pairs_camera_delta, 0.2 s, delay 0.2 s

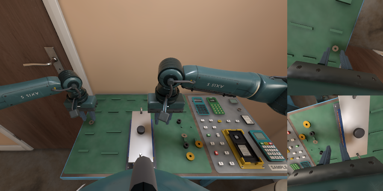R 68 94 460, 0 73 68, -100 0 0, 28. L -249 102 564, 0 73 68, -100 0 0, 32. Base. Head 0 43. Camera 502, 0 -73 -68

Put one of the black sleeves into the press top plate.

R: position x=+66 y=+1 z=+68 | L: rotation rx=-0.1 ry=-0.1 rz=+0.1 | base forward=+0 left=+0 turn_left=+0.0
